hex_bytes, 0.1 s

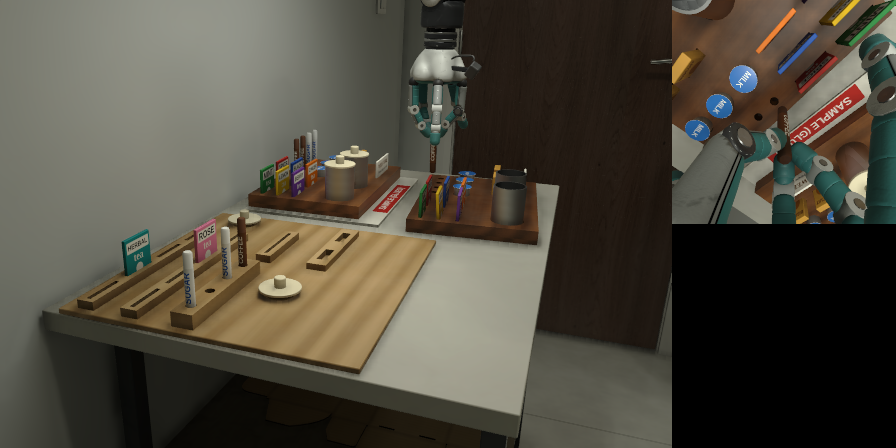R 190 221 1196, 0 100 -1, -90 0 43, 7, tips 0 -11 146, 89 -29 145, 7 10 147, -7 10 147, -95 -31 143. Base. Camera 1174, 0 33 95, 100 -1 0

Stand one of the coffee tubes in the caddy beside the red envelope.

7D47FA874800800800FFF800800800800800800800800800800800800800800800800800800
